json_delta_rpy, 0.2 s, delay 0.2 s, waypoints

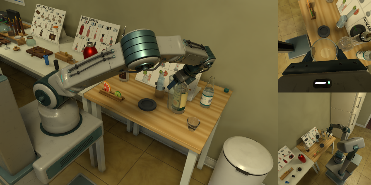R 510 -280 237, 15 51 -85, 97 -23 3, 66. Base. Camera -302 -602 774, 69 44 -57, 57 -82 4

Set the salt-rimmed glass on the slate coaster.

{"arm": {"position": {"x": -12.9, "y": 90.9, "z": -26.0}, "rotation": {"roll": 0.0, "pitch": 0.1, "yaw": 0.3}, "grip": 0.46}, "base": {"forward": 0.1, "left": 0.0, "turn_left": 0.0}}
